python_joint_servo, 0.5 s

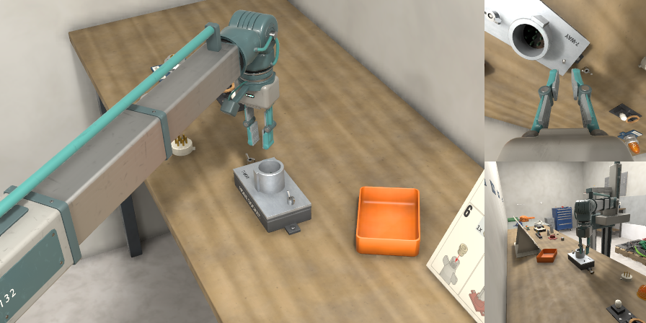R joints 51 91 214 214 0 -91 2, 606 -692 104, 0 0 -100, 80 60 0, 20. Torso joints 650. Base. Camera -614 -218 971, 77 -27 -57, -38 -92 -7
arm.servo_j([0.894, 1.585, 0.214, 0.214, 0.000, -1.585, 0.030])
arm.gripper.move(0.020)
torso.move(0.650)
base.move(0.000, 0.000, 0.000)

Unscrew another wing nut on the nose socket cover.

arm.servo_j([0.969, 1.599, 0.189, 0.189, -0.001, -1.597, 1.209])
